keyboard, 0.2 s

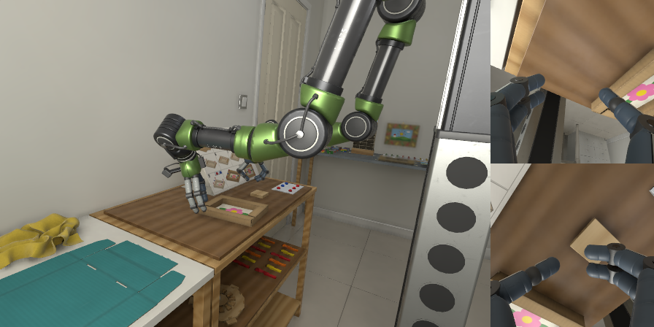R 50 335 1166, -2 99 12, 96 -1 28, 27, tips 0 -22 129, 12 21 130, -12 23 131. L -112 301 788, 31 95 -1, 4 0 100, 66, tips 0 42 146, 12 -41 147, -12 -41 147. Base. Camera 1195, 1 22 98, 100 -6 0

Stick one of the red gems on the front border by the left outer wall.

R> d30 f1 w27 k2 e10 x3 thumb 0 0 -1 middle 0 -1 0
